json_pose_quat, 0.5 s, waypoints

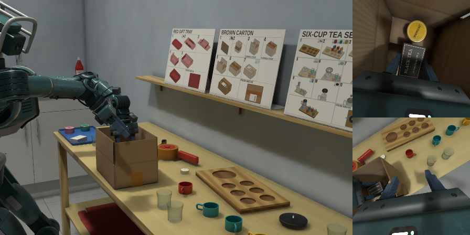R 508 -257 252, 67 0 -74, -1 -100 -1, 70. L 518 -49 110, 8 -27 -96, -96 -29 0, 52. Base. Camera 462 -1701 616, 16 96 -21, 99 -16 1
{"right": {"position": [0.508, -0.257, 0.252], "rotation": [0.002, -0.934, 0.004, -0.358], "gripper": 0.070}, "left": {"position": [0.518, -0.049, 0.110], "rotation": [0.086, 0.795, -0.589, 0.116], "gripper": 0.052}, "base": [0.000, 0.000, 0.000]}

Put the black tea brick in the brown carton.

{"right": {"position": [0.507, -0.257, 0.252]}, "left": {"position": [0.517, -0.047, 0.047], "rotation": [0.085, 0.795, -0.589, 0.117], "gripper": 0.049}}
